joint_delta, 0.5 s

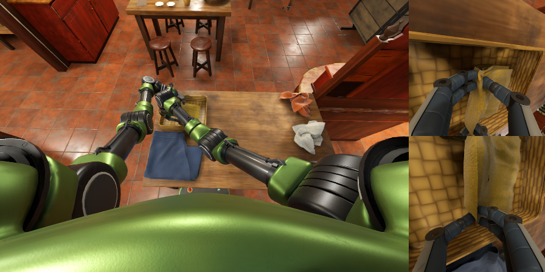R joints -42 40 52 9 -79 133, 547 165 847, 3 -41 -91, -6 -91 41, 3, tips 0 -12 142, 12 8 145, -12 8 146. L joints 10 44 33 65 -96 73, 680 159 846, -2 -47 -88, -4 -88 47, 4, tips 0 16 144, 12 -5 145, -12 -5 145. Torso joints 629. Base. Head 0 66. Camera 95 2 1612, 41 0 -91, 0 -100 0

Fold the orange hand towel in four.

R496486535515505504541t500482503i500521501m500521501 L510493524495490514540t500515502i500475502m500476501 B500500500 E501500
